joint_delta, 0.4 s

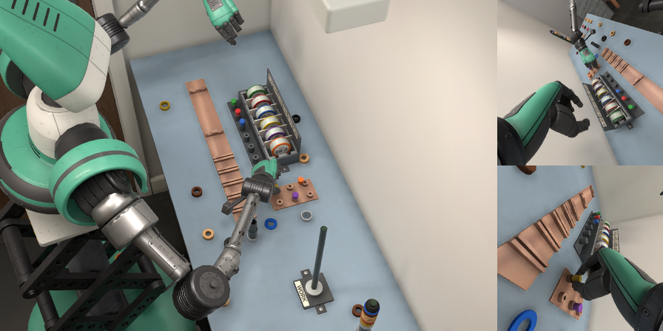R joints 39 59 -56 111 60 -33 -48, 500 -155 31, 53 -6 -85, 15 99 2, 1, tips 15 33 124, 16 54 125, 6 45 63, -10 43 56, -22 42 51. L joints 56 33 -15 96 80 -100 -70, 541 183 285, 40 -7 -91, 17 98 0, 16, tips 15 -25 124, 15 -68 126, 6 -44 74, -10 -40 66, -21 -39 60. Torso joints 243. Base. Camera -47 -1054 1540, 27 53 -80, 89 -46 0

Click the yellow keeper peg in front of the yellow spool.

R499498499497500502498499t504526490i505475487m500500500r500500500l500500500 Lt500500500i500500500m500500500r500500500l500500500 B500500500
